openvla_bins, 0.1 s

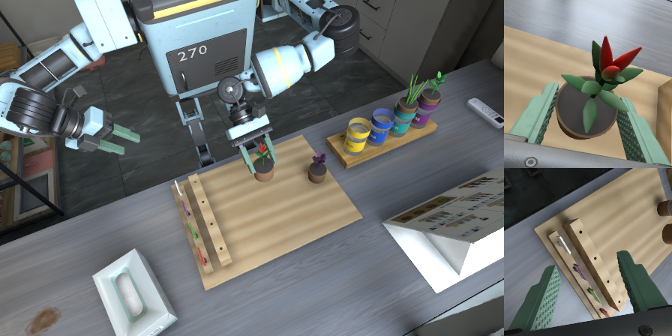R -316 -61 759, 59 26 76, 78 -43 -45, 56. L 29 -11 809, 39 91 14, -88 41 -23, 57. Base. Camera 841, -7 -58 -81

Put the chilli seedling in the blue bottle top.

128 128 128 128 128 128 130 141 116 124 128 128 128 126 128 128 128
